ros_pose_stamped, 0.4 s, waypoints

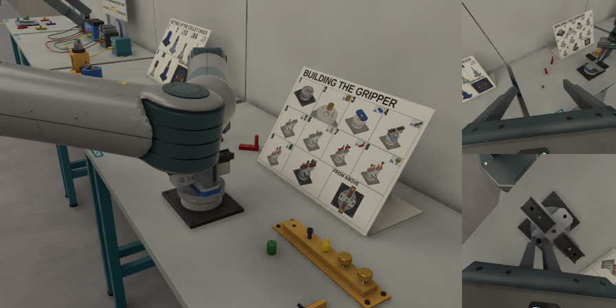R 602 -198 892, 0 0 -100, 79 62 0, 16. L 481 331 1194, 71 -24 -66, -36 -93 -4, 128. Base. Camera 229 -941 1353, 45 78 -43, 87 -50 0
right_pose: {position: {x: 0.6022, y: -0.1985, z: 0.8921}, orientation: {x: -0.438, y: -0.899, z: -0.001, w: 0.002}}
right_gripper: {position: 0.0164}
left_pose: {position: {x: 0.4811, y: 0.3314, z: 1.1944}, orientation: {x: 0.894, y: -0.175, z: 0.408, w: 0.056}}
left_gripper: {position: 0.1280}
base: {forward: 0.0000, left: 0.0000, turn_left: 0.000}

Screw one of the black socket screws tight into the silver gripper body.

right_pose: {position: {x: 0.6023, y: -0.1985, z: 0.8921}, orientation: {x: 0.090, y: -0.996, z: -0.003, w: 0.001}}
left_pose: {position: {x: 0.4811, y: 0.3313, z: 1.1944}, orientation: {x: 0.894, y: -0.176, z: 0.409, w: 0.056}}
